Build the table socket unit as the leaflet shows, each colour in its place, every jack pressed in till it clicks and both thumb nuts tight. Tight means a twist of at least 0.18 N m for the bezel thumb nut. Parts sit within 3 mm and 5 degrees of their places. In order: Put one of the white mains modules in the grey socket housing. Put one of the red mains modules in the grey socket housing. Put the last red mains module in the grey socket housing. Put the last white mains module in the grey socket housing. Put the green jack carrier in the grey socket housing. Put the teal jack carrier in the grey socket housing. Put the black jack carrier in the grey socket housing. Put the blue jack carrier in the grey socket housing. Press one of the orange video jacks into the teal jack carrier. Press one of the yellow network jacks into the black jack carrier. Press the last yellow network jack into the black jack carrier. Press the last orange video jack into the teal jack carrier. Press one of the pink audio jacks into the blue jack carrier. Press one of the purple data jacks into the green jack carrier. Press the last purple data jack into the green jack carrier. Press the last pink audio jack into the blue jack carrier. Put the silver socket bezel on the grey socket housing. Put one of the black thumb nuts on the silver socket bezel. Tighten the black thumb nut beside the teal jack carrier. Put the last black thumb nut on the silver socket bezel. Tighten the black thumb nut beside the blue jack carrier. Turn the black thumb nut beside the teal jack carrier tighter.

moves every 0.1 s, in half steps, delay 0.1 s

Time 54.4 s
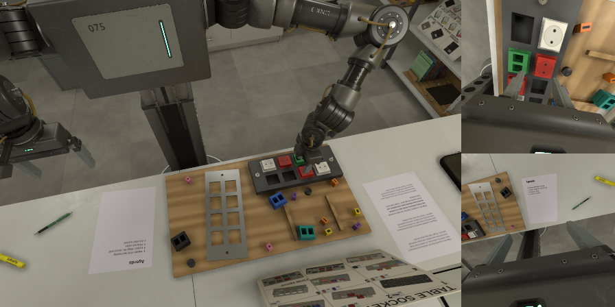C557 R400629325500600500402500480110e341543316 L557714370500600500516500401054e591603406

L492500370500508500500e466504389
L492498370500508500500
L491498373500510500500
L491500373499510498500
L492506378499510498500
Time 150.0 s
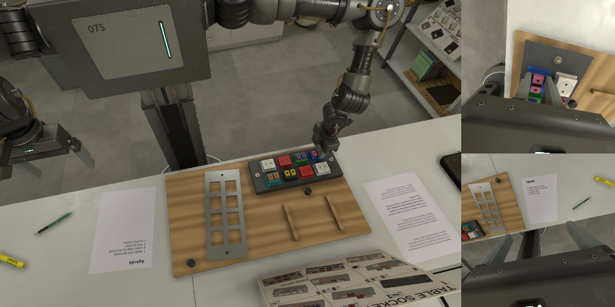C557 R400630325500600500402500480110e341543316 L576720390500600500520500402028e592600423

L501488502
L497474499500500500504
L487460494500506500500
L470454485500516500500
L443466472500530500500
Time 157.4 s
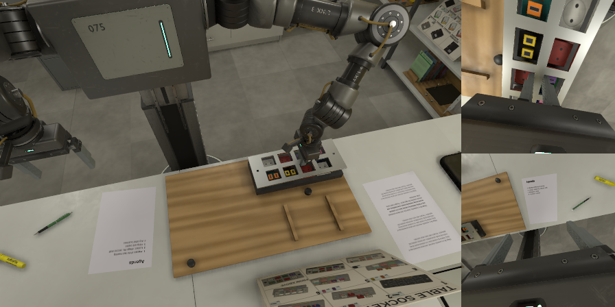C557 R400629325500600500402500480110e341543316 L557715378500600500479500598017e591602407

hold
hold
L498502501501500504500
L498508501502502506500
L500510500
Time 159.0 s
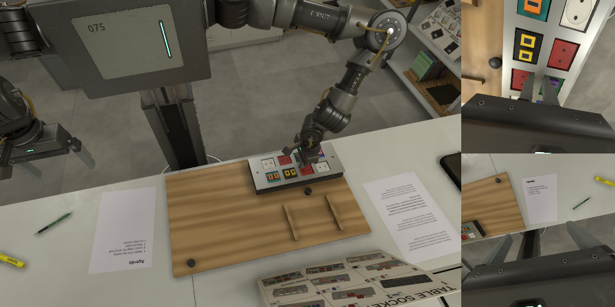C557 R400629325500600500402500480110e341543316 L557720378499600500480499598022e590604405

L500500500501500502500
L499492498
L500480500
L494466496500496500520
L482456485500488500500
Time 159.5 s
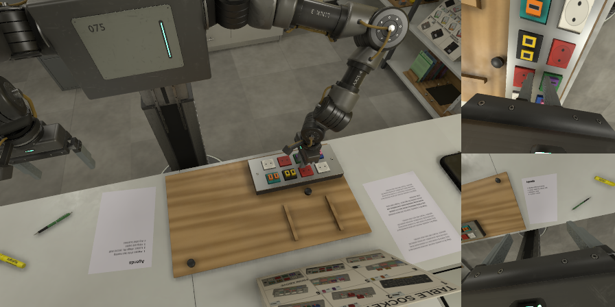C557 R400630325500600500402500480110e341543316 L556716377498600500479499598020e591602407

L462460468500476500500
L439478448500462500500
L421492431500452500500
L412498423502444499500
L407500419502440499500
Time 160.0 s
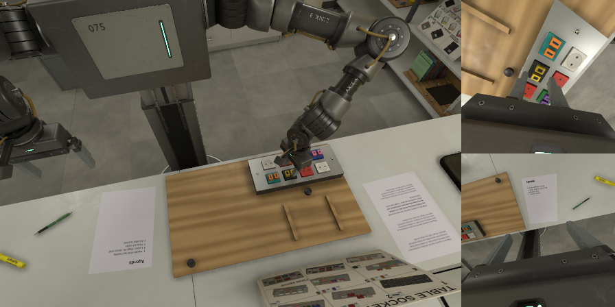C557 R400629325500600500402500480110e341543316 L542710365498600499451499587040e588604395

L404500417499440498500
L402500418499438498500e425522379
L405498421500438500500e420514389
L407498419500438500500
L404498417500438500500
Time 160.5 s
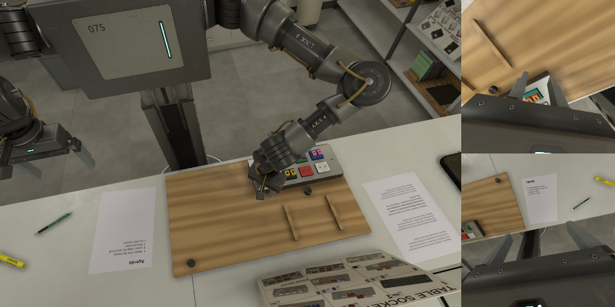C557 R400630325500600500402500480110e341543316 L514710341499600499409499542040e566611358

L405500419500440500500
L405500419500440500500
L405500419500440500500
L407500421500440500500
L405500419500438500500
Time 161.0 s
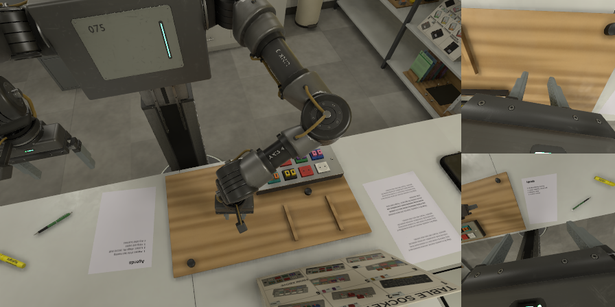C557 R400629325500600500402500480110e341543316 L492710322499600499400499494040e546615343

L405498419499440498500
L405498419499440498500
L407498421500440500500
L416504428500446500500
L428514439498454501500
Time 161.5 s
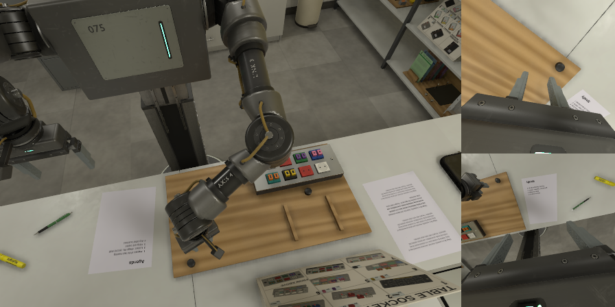C557 R399630325500600500402500480110e341543316 L465711299500600501421501438040e509618331

L450532455498468501500
L472552473498482501500
L490558489
L501548496
L504528499497500499500
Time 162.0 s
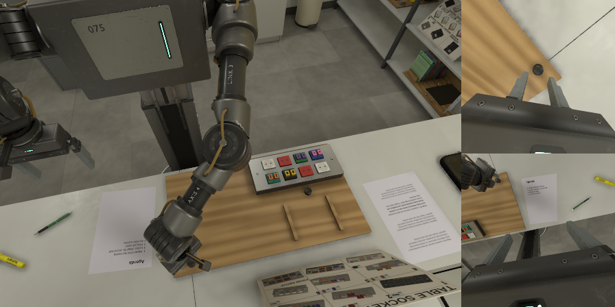C557 R400630325500600500402500480110e341543316 L457722293500600501432500427040e492625333

hold
hold
hold
hold
L500512500
L502524499
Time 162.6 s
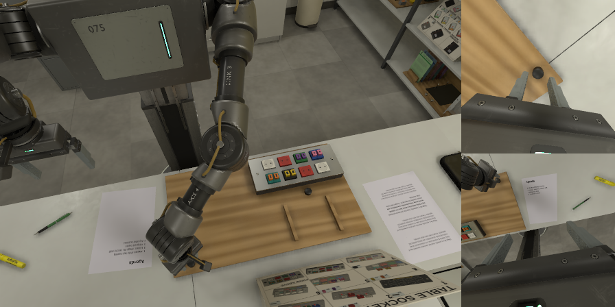C557 R400630325500600500402500480110e341543316 L457723293500600500432500426040e492626334

L500528500
L500524500
L499520503
L500512500
hold
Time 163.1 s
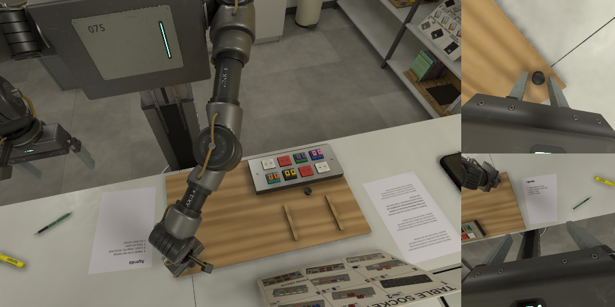C557 R399630325500600500402500480110e341543316 L457730293500600500432500426040e487629336

L500502500
hold
L500500500500500500477
hold
hold
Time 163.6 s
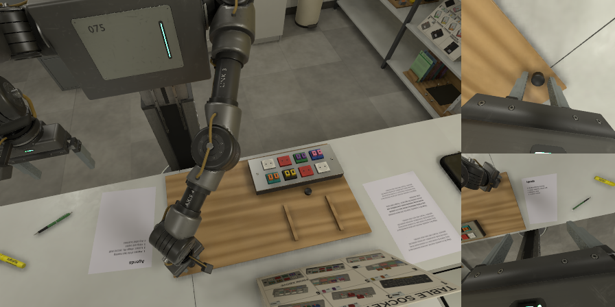C557 R400630325500600500402500480110e341543316 L457730293500600500432500426033e486630336

hold
hold
hold
hold
L500500500500500500490
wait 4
L501484502
L501466502
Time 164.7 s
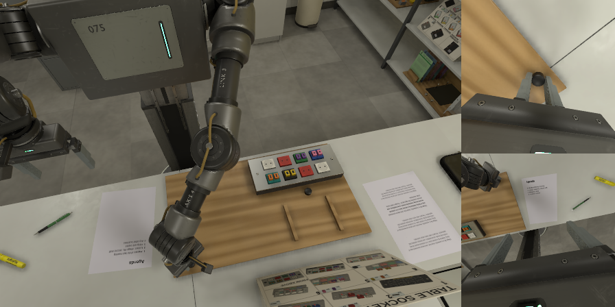C557 R400630325500600500402500480110e341543316 L457730292500600500432500426025e486630336

L500438500
L503420503503498501500
L511420513503488501500e559454481
L524434530500474500500e571460486
L544462557500452500500e594470497
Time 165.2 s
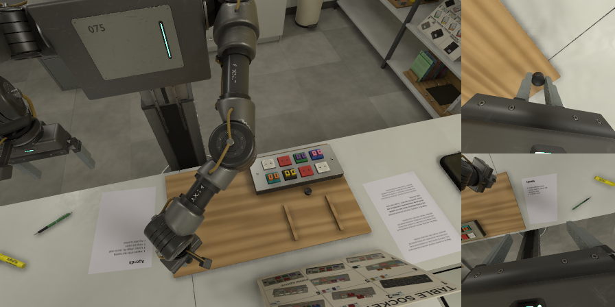C557 R399630325500600500402500480110e341543316 L459713294500600500437500423025e502619331

L565486584503430501500e609478507
L577500601503418501500e612484516
L581502608503412501500e607490525
L582500612503408501500e606496535
L582500612503406501500e600504543
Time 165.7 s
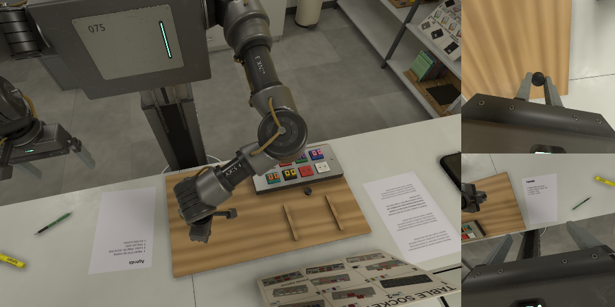C557 R400630325500600500402500480110e341543316 L476710317500600499499499400025e531615336

L582502612502406499500e594500545
L582504610502408499500e590502551
L582502610503408501500e590508564
L582502612503408501500e593512575
L580500606503410501500e587510581
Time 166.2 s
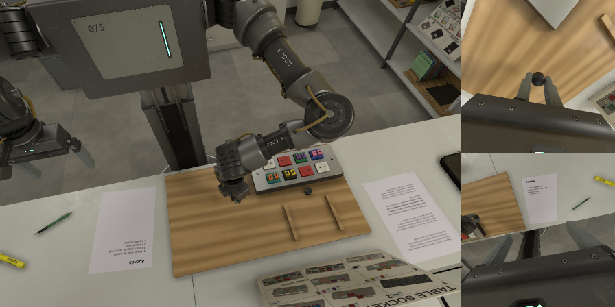C557 R400630324500600500402500480110e341543316 L498710346500600499575500434025e556617352

L577504603502414499500e583510587
L564516589502426499500e567514584
L546528563500446500500
L527532538500468500500e529526558
L514530517500486500500e514524537
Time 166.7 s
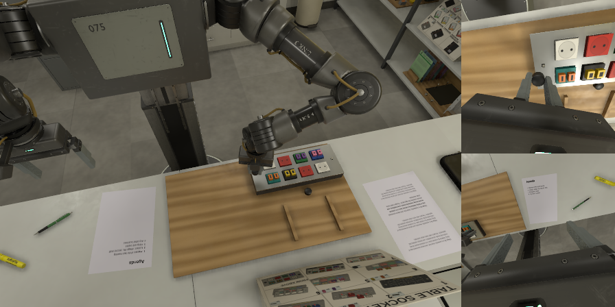C557 R400629325500600500402500480110e341543316 L514713367500600500599500489025e571620369

L503518503e502514514
L500506500
hold
hold
L500504500
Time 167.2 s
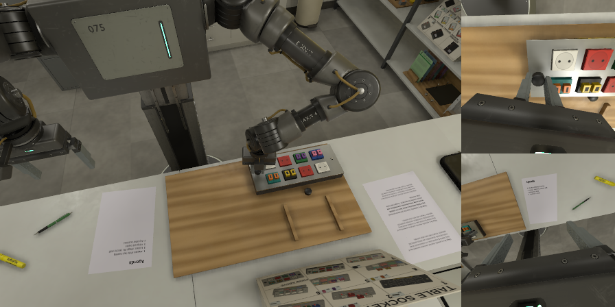C557 R400630325500600500402500480110e341543316 L516717370500600500600500495025e573623374

L500510500
L500512500
L500512500
L500512500
L498508501500508500500
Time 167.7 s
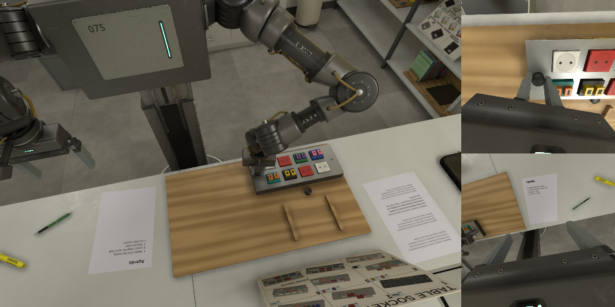C557 R400630325500600500402500480110e341543316 L516720370500600500600500495025e572624374

L498504501500546500500
L498502501500588500500
L498502501500608500500
L498502501500616500500e497494490
L498502501500616500500
